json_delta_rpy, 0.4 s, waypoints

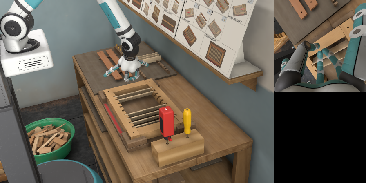R 511 -46 114, 2 43 -90, 1 -90 -43, 13, tips 0 -14 146, 110 -35 132, 8 11 146, -8 12 146, -109 -35 132. Base. Camera 105 -1464 882, 26 83 -50, 94 -34 -8

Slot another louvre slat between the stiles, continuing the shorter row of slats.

{"arm": {"position": {"x": 66.2, "y": 135.2, "z": 2.5}, "rotation": {"roll": -9.8, "pitch": -0.1, "yaw": 0.2}, "thumb": {"thumb_x": 0.0, "thumb_y": 0.1, "thumb_z": -0.1}, "index": {"index_x": 2.4, "index_y": -0.7, "index_z": -2.1}, "middle": {"middle_x": 0.3, "middle_y": -0.1, "middle_z": 0.2}, "ring": {"ring_x": -0.3, "ring_y": 0.2, "ring_z": 0.2}, "little": {"little_x": -2.6, "little_y": -0.8, "little_z": -2.3}}, "base": {"forward": -0.1, "left": 0.1, "turn_left": 0.0}}
